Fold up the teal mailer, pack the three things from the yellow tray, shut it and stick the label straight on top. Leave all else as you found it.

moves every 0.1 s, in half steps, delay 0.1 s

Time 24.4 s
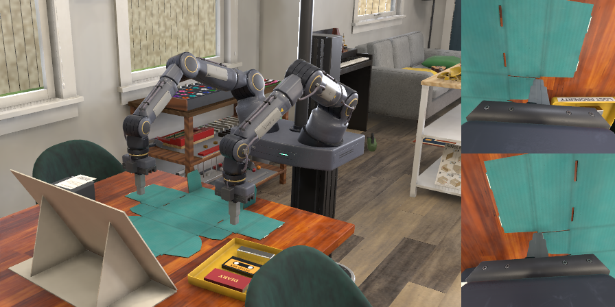C517 R423671672501600500582500442000e454574732 L502670616500600501582500442000e552569656

R476518479 L489516473
L495502493
L496502496
R495506493 L496506496
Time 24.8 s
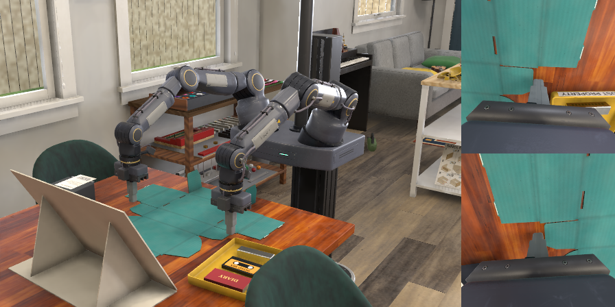C517 R418674669500600500582500442000e454586728 L500673611500600500582500442000e549579654

R495516489 L496516496
R498528486500498500500 L494528495500498500500
R500526484 L492526497
R504514486 L490514501
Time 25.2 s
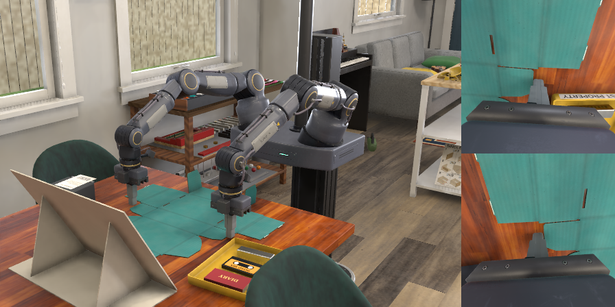C517 R418677668500600500582500443000e454588727 L500677610500600500582500443000e549581654

R503500488 L490498501
R501492490500500500500 L492492499
R501482490 L492482501
R503478488 L490478503
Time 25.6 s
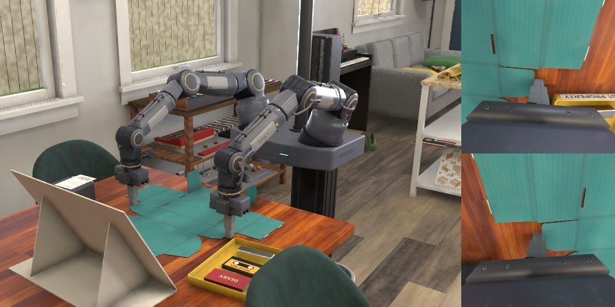C517 R419676667499600500582501443000e455589726 L499676611500600499582499443000e548581655

R507476489 L488476503
R510476487 L485476504
R512474485 L481474508
R512478483 L481478508
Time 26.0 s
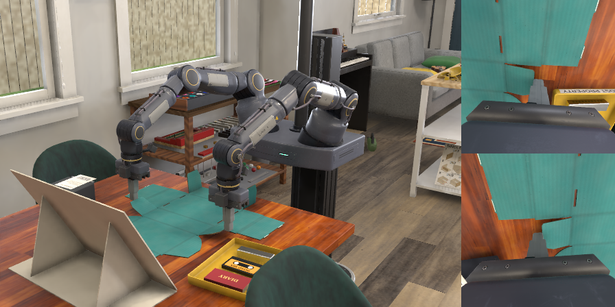C517 R420670666499600500582501443000e456585726 L498670611500600499582499443000e548578656

R499502494 L494502497
R481528504 L512528487
R479548506 L514548485
R488552501 L507552491
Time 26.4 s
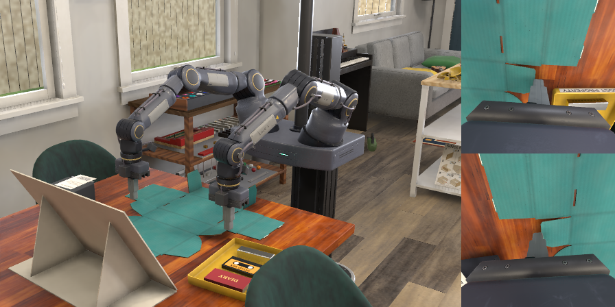C517 R419671667500600500582500443000e455585726 L499671611500600500582500443000e548577656

R496536496 L496536496
R501510492 L492510499
R505480489 L485480504
R512464485 L483464508
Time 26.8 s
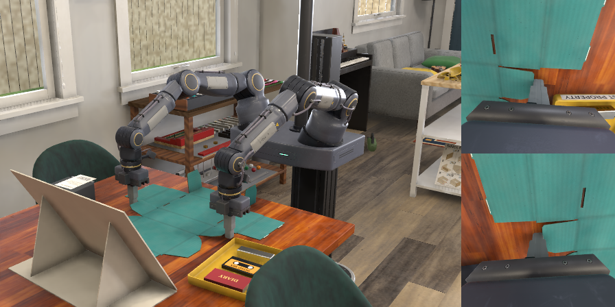C517 R419676667500600500582500443000e455589726 L499676611500600500582500443000e548581655

R521456478 L472456513
R529458471 L463458520
R543468463 L450468529
R553486456 L442486536
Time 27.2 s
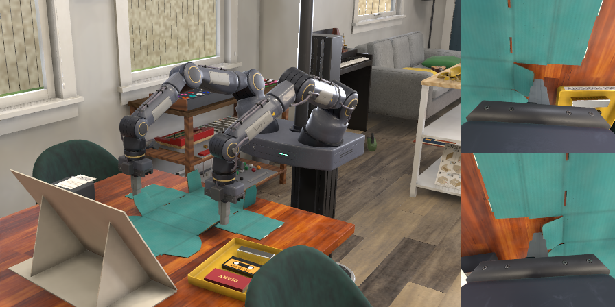C517 R424666664499600500582501443000e457582726 L495666614500600499582499443000e547576657

R560502452 L435502541
R553508456498500496500 L440506535504500504500
R547518459491500487500 L444516532509500511500
R543532463486500480500 L451532527514500520500
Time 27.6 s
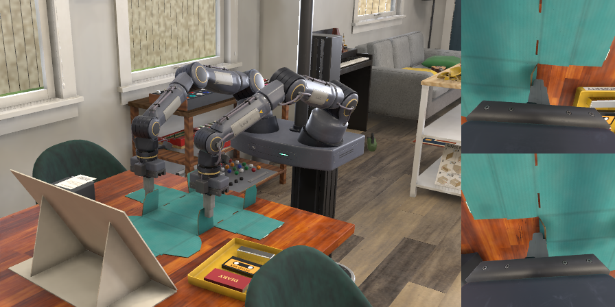C517 R436665655501600499582498443000e463581721 L483665622498600501582502443000e541577661

R531540471484500478500 L462540520515500524500
R523542476485500476500 L472542515515500524500e531506471
R512534483486500480500 L481534508514500520500
R506524487490500485500 L486524502511500513500
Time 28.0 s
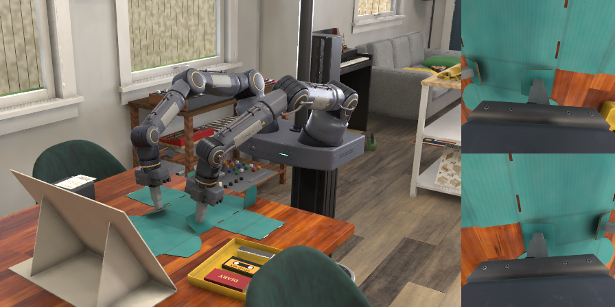C517 R443673650517598488580479444000e460587722 L476673627482598512580521444000e542582658

R501514492 L492514499507500509500
R496506496 L496504498502500502500
R488472503507500511500 L507474491493500489500
R476436513515500524540 L520436484483500476540
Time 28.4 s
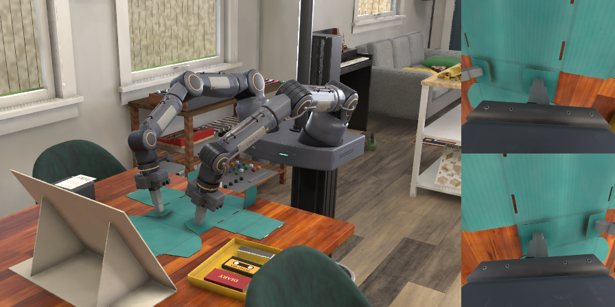C517 R443674650522596485579474445000e458590723 L475674628478596515579527445000e545585656

R470410533517500524540 L542410483483500476540
R467410557514500518540 L564410489488500481540
R466440589511500513540e486380569 L595442497492500485540
R465482615511500513540e483390583 L618482507492500485540
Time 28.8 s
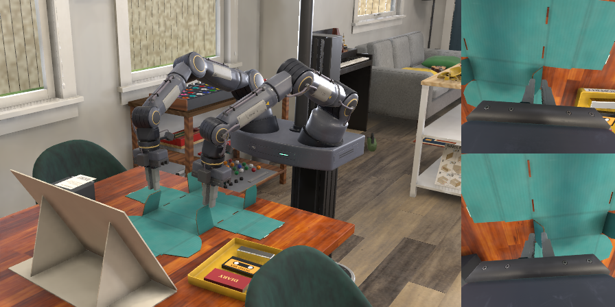C517 R438656659506600495582492443020e461573726 L486656626493600504582508443020e546570660

R464526623507500509540 L628524509493500489540
R467554611504500502540 L616552507498500496540
R464578605502500498540 L611578501502500498540
R468586587500500496529 L593586501502500502529
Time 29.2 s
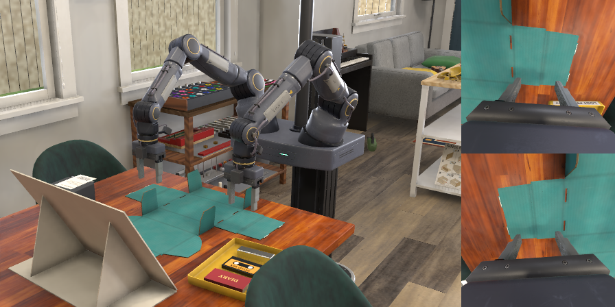C517 R430662684501600499582498443078e455560739 L512662627498600501582502443078e559556660

R480560552 L557560498502500502500
R490528521 L524528499
R496504500
R498504498500500500500
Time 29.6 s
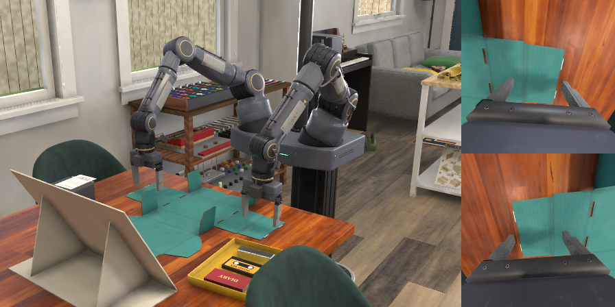C517 R427671694502600498582497443099e450562745 L522671628497600502582503443100e565557656

hold
hold
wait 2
R500522498502500502500 L498524498498502498500
R502540498 L498542498498502496500
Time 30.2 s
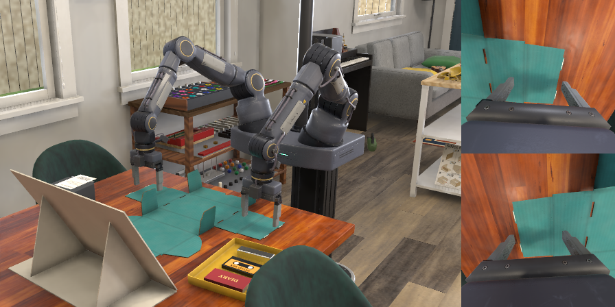C517 R427671694502600498582497443099e450562745 L522671628497600502582503443100e565557657

R502536498 L496536500500500498500
R500518496498500498500 L494516499502500502500
R505506493 L492506503
R507504491500500500500 L489504505500500500500
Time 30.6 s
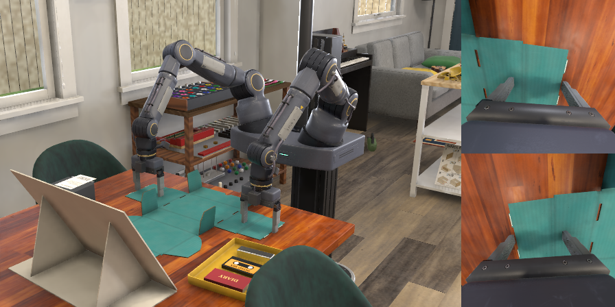C517 R428677694502600498582498443099e450565743 L522677628498600501582502442100e563561655

R507500491505500507500 L490500503495500493500
R505494491511500513500 L492494503490500485500
R507492491516500522500 L489490505484500478500
R509488489517500524500 L487486505483500476500
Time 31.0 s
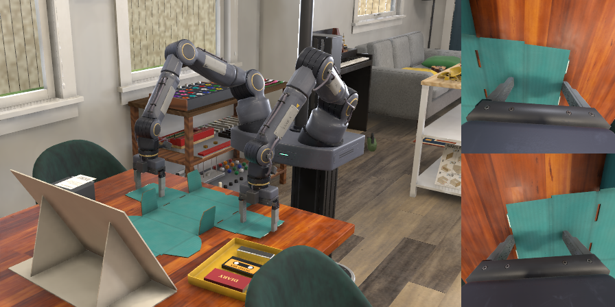C517 R428676694497600502582504442101e453564740 L521676629503600498582496442101e558560658

R514480487514500518500 L483480508488500483500
R518474484507500509500 L479474510493500489500
R525468479502498502500 L472468515e503464525
R525470479498498498500 L472468517502502502500
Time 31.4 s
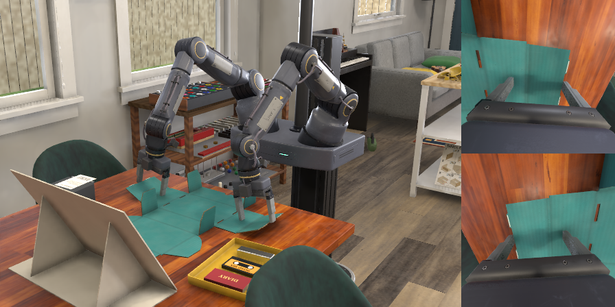C517 R430671693483598512580521443101e462560732 L520671630518598488580479444101e549557666

R501494494491500487500 L496494500511502513500
R474524513483500476500 L522524480517500524500
R470548517479500469500 L527548477521500529500
R483550508481500472500 L514550487519500528500
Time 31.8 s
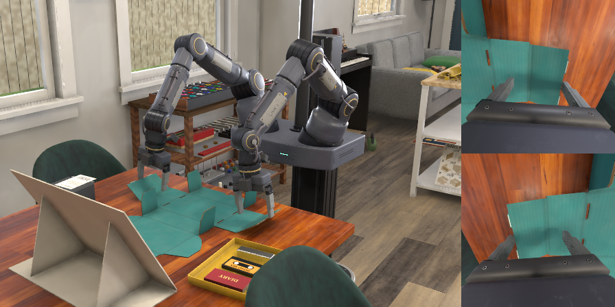C517 R430669693490599507581513443100e459558737 L520669630510599493581487443100e555556663

R496534498486500480500 L498534496514500522500
R505510493489500487500 L492510501509500513500
R514478487491500489500 L483478508507500511500
R518452484491500489500 L478452514509500511500
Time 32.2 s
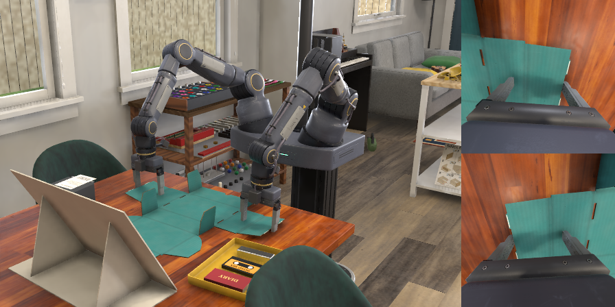C517 R429675693505600496582494443100e449564744 L521675628495600503582506442100e565560655

R529434477490500485500 L470432519512500516500
R535426472488500481500 L461426524514500520500
R540428468486500478500 L459428525516500520500
R540428466484500478500 L454428529516500522500
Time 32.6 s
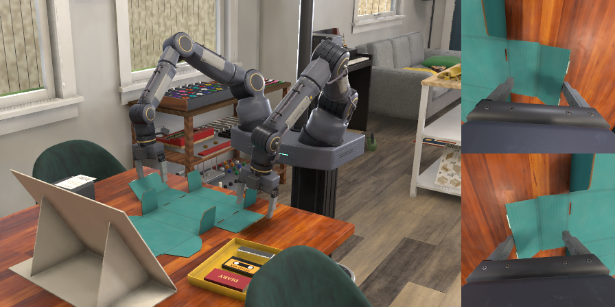C517 R433662691514598490580482443100e449558750 L517662632485598510581518443100e572554656

R544432465485500476500 L452430531516500522500
R548432463485498476500 L448432532517502524500
R555434456483498476500 L441434538517502524500
R562442453484500478500 L435444543516500520500
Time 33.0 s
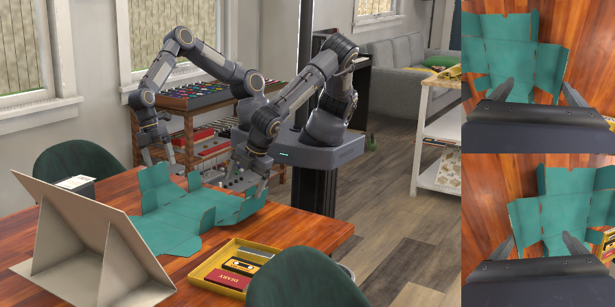C517 R442647684529593479576464446100e449554756 L507647638470593520576536446100e578550657

R568458447488500483500 L426458548512500517500
R568472447491500487500e509484505 L426472546511500513500
R544488465495500491500e507488509 L452488529
R507500491 L485500506
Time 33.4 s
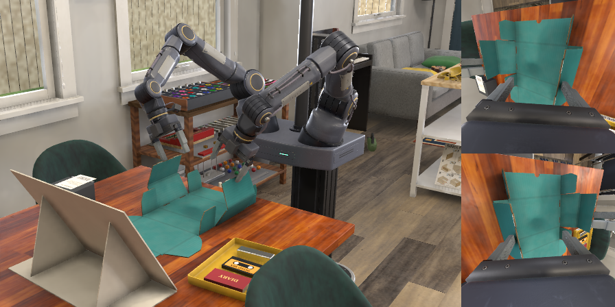C517 R457637674541587471571450450100e450552755 L493637648459587529571550450100e577549658

R467512520502500502500 L529512477498500498500
R435522541507500509500 L562522453493500491500
R417534553509500513500 L579534441491500487500
R411542556510500515500 L584542437490500485500
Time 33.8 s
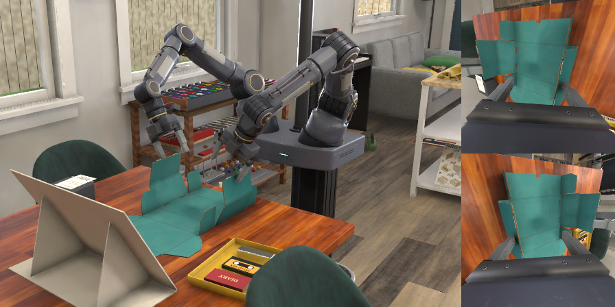C517 R452638677539588472572452450099e449553757 L497638645461588527572548449100e578549658

R417546553514500520500 L577546440488500483500
R426544548516500520500 L571542446486500480500
R454528529511500513500 L542528467490500485500
L516512486
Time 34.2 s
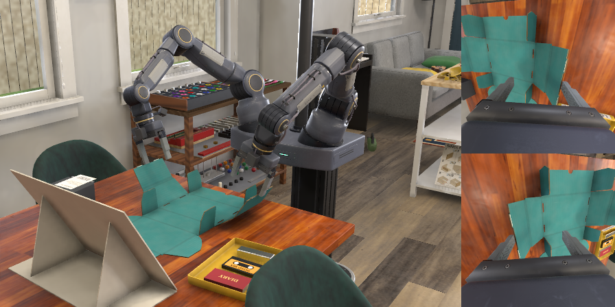C517 R436646689528594481577466446099e448554758 L514646633472594520577534446100e581550657

hold
R498502496
hold
hold
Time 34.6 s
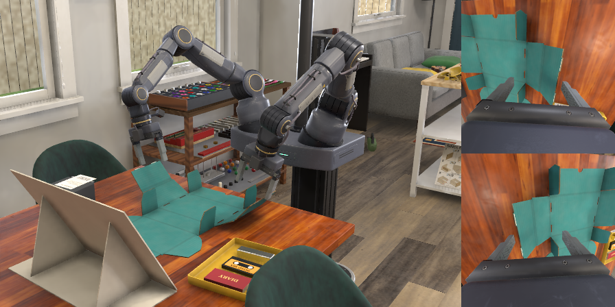C517 R433647690525595482578469445099e448554758 L516647632475595518578531445100e581549658

R542492517499474508510 L483498486496526500500
R591480535496446518500 L471492475492552499500
R617480535496434522500 L465490470492564497500
R618492528498434520500 L465490468492564497500
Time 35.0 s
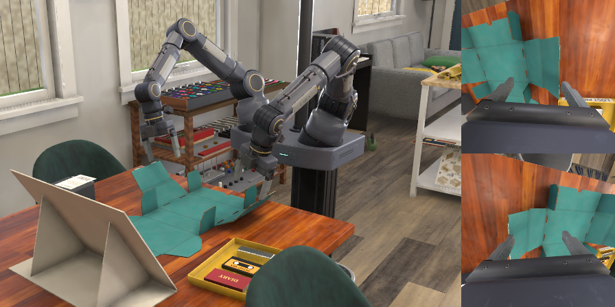C517 R446644695521597486591475467102e451548761 L513646629480596520562528427100e578552656

R617504515498434520500 L461496469490562499500
R622510508498434520500 L461500471490564499500
R622512504498434520500 L461504475490564499500
R620514504498436518500 L459506475490562499500
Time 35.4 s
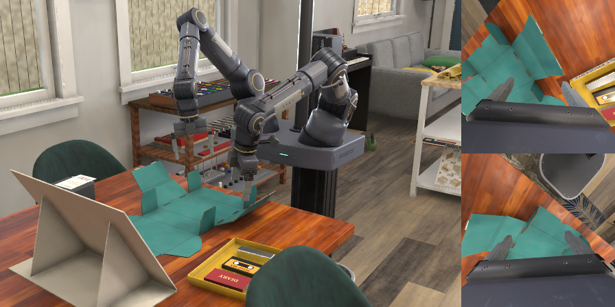C517 R471645698511599492599490514109e461539761 L506644624491597520523522405100e569561653

R623516502498436518500e552474472 L458512477490564499500
R619516501496438518500e556478464 L458516481490564499500
R621516502496436520500e567480457 L456520483490564499500
R619518500496438520500 L458524483490562499500
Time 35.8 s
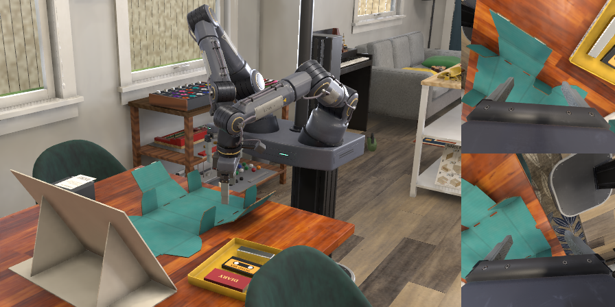C517 R497647699501600493582504557109e470535753 L497646620500599516478515404100e558570653

R618530491498448516500 L462530484490556499500
R613542479499464510500 L465536486492546499500
R605558464500480504500 L471550491496528500500
R591570458 L476560495498512500500
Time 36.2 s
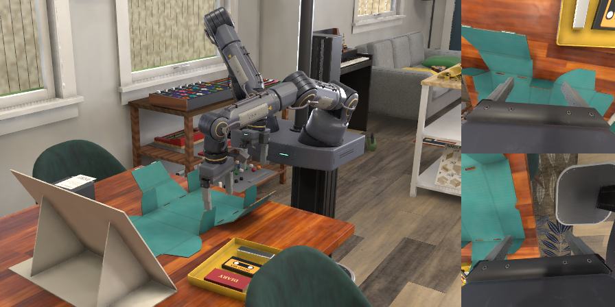C517 R521654697493599490558512581109e486536738 L491653618505599509444510418100e548579655

R554574466 L484564496
R519566478 L488558497
R499540488 L490540497
R497516494
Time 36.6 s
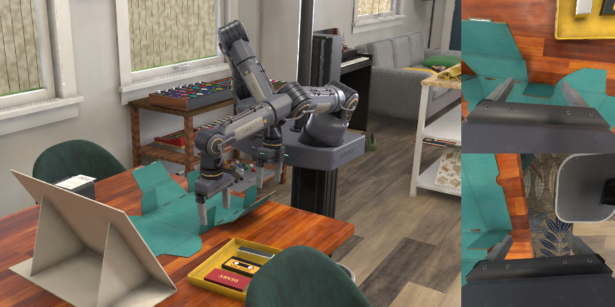C517 R532668691493599490557512581109e498546723 L489665618506599508442510419100e544587656

hold
hold
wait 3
R498500498 L492502497
hold
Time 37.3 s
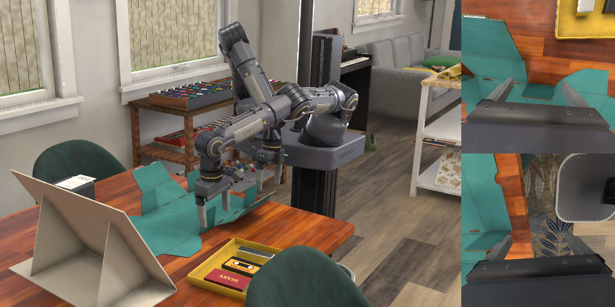C517 R531669691493599490557512581109e499547722 L489665618505600508443510419100e544588656

L493504495
hold
hold
R495508493 L478508514
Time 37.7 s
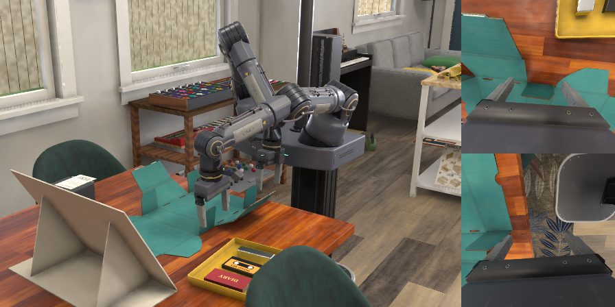C517 R531668691493599490557512581109e499547722 L488665618505600508443510419100e544588656

R491514487 L466514530500498498500
R488510483 L475512529
R488502483 L496504518e525460491
R490492483 L505494511
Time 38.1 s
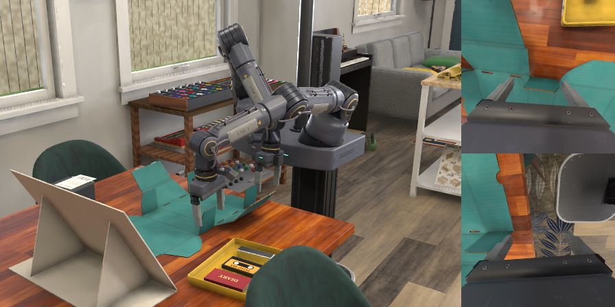C517 R530670689493599490557512581109e498549721 L485667623506599508443510418100e542588658

R488486483 L507486513
R482480478 L508482519
R479480473 L513482524
R475480471 L515486526
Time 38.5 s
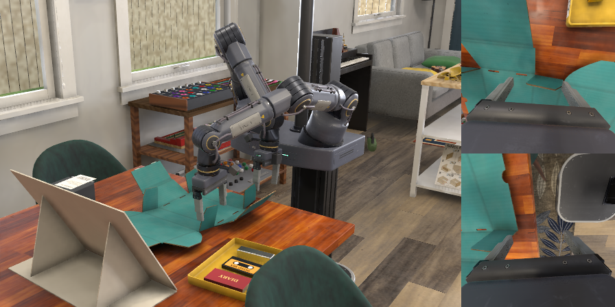C517 R529667686493599490557512581108e495548722 L486663626505600507443509418101e546581656

R474482467 L517490528
R472486465 L519494530
R472492465 L520496533
R472498467 L520498535
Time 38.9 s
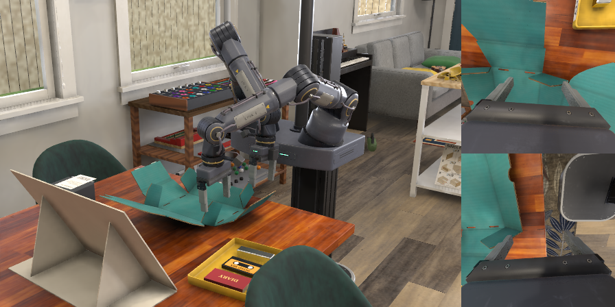C517 R525661681493599489557513581108e491548724 L489658631504600506443507418101e550573656

R473504469 L520502535
R475508471 L522508535
R477514475 L522512535
R480518480 L520516533
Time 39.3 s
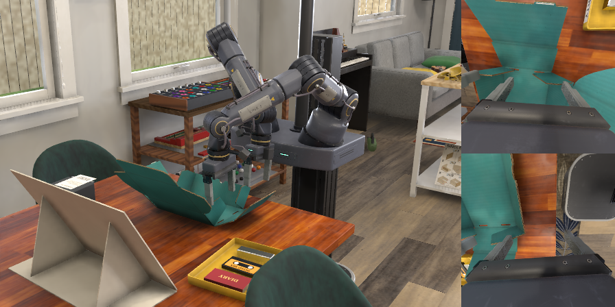C517 R520659675492599488557514581109e488549724 L493656637504600506443507418101e554566657

R482520484 L519520528
R487520492 L514528518502502498500
L511534509498502502500
R497516506 L509540507498500502500
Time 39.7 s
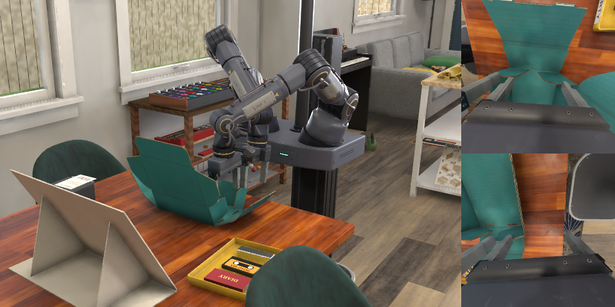C517 R518659671492599486556516581110e487550723 L496656641503600504443505418100e557562657

R501514510 L507542505500500500478
R506506519
R515498530 L505542507502500498467
R522486535 L503542506
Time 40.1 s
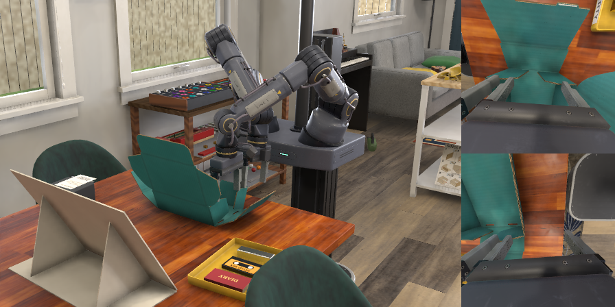C517 R518659672492599487556515581110e488550724 L497657642500600500443500418099e559560658

R518472538502502496460 L501540506502500498500
R482470554499512490460 L498536504500500500500
R436476567496524483460e442446586 L497534506
R407482572492530479500e424450604 L495534506500502500500
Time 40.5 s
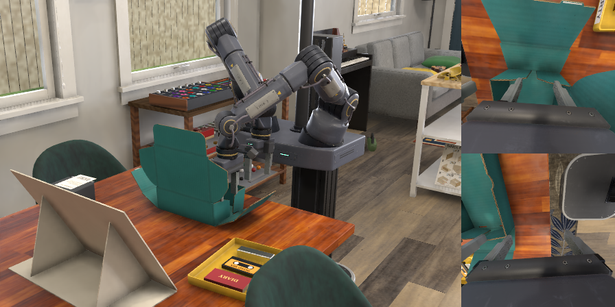C517 R520655681495599489559512579109e486544730 L497658642499600499443499418065e558560658

R404486566493530477500e429458609 L495534506500502500497
R400492561493530477460e435468613 L498534504500500502500
R399500555492530479464 L500536504500500502492
R396504550492530479500 L502536504500500500500
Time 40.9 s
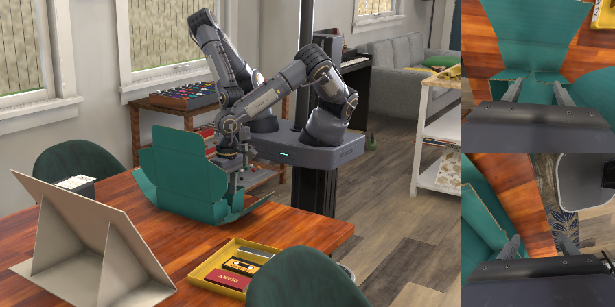C517 R501651696508598482577506564070e469538750 L496658643498600496443495418064e558559659

R392506548492530479500 L502532502500500500500
R390510546492530479500 L502532502
R390512544492530479500
R390510546492530479500
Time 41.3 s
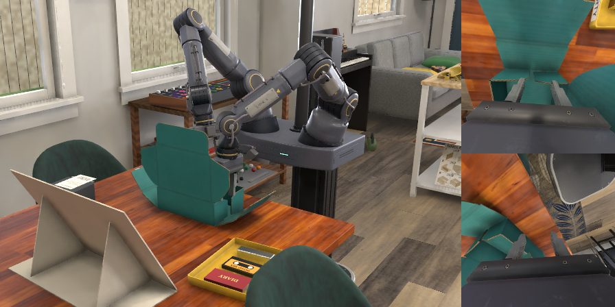C517 R479652707518595474589496546048e455540771 L496659643496600494443493418054e558558659

R390510546492530479500
R390510546490530479500
R391512542491532477500
R388520527491534475500
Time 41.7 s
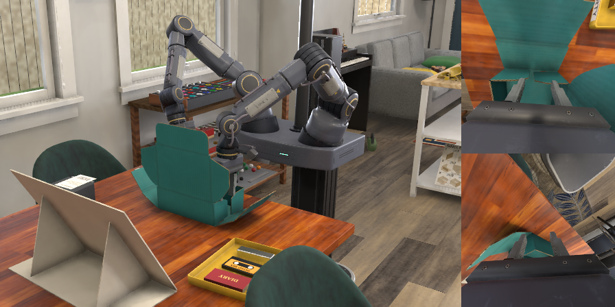C517 R457653717525589463595484526048e446549792 L496659643496600494443493418054e558558659

R389528505489538473500
R395540472487544470500e463582540
R406548441488546468500
R423552419488546466500
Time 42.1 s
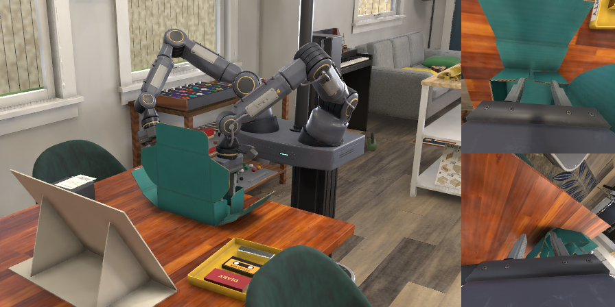C517 R434658719530580448594466501048e438564803 L496659643496600494443493418054e558558659

R433550404487542470500
R448534391492530481500
R468512390
R485502424
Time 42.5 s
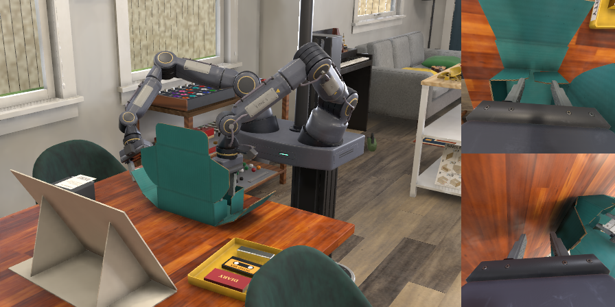C517 R419667701529569434582446480048e430584795 L496659643496600494443493418054e558558659

R496502467500500500500
hold
hold
hold
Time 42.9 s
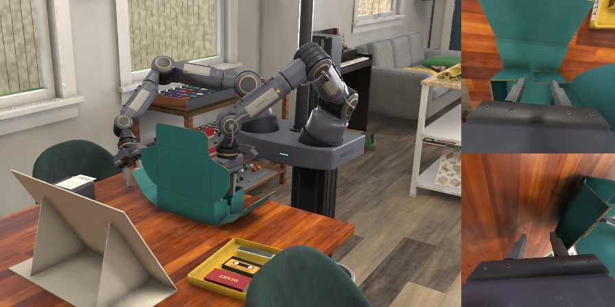C517 R418667692529569433582446479048e429586787 L496659643496600494443493418054e558558659

hold
R498504496
R499506494
hold
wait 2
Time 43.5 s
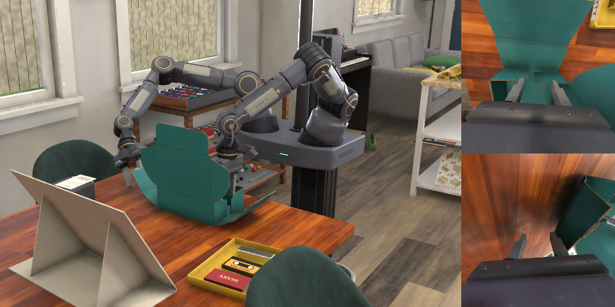C517 R418667691529569433582446479048e429586786 L496659643496600494443493418054e558558659

R518478484502502502500
R538454470504504504500
R549444461503504506500
R549454461504502504500
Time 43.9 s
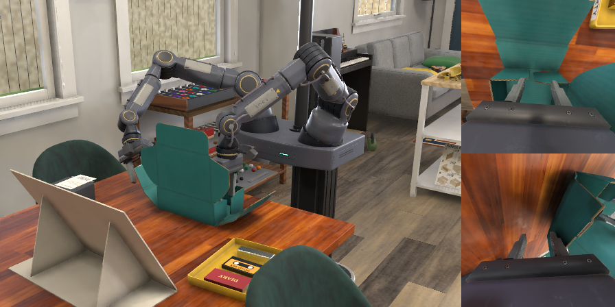C517 R423661688526570434582448477048e431580785 L496659643496600494443493418054e558558659

R553460456
R558470454502502502500
R562480453502502502500
R564490453502502502500
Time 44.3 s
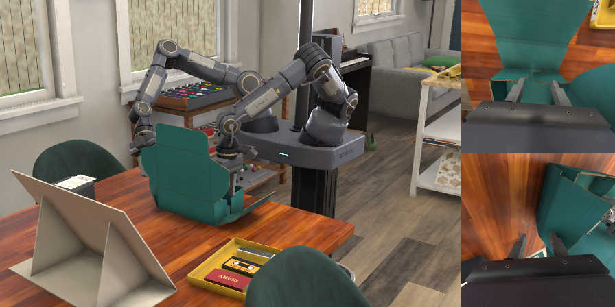C517 R434652680523572434583451475048e434569779 L496659643496600494443493418054e558558659

R555502456504502502500
R547510461506502505500
R540522468505504507500
R535534472507506509500
